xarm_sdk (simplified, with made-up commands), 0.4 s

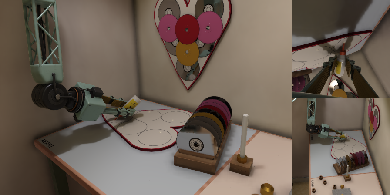R 767 370 59, 91 0 -42, 22 86 47, 35. Camera 192 -330 411, 67 67 -32, 69 -72 -6
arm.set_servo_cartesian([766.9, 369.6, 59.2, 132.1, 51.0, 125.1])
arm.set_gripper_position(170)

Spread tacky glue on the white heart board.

arm.set_servo_cartesian([766.9, 369.5, 66.0, 132.3, 50.9, 125.5])
arm.set_gripper_position(127)
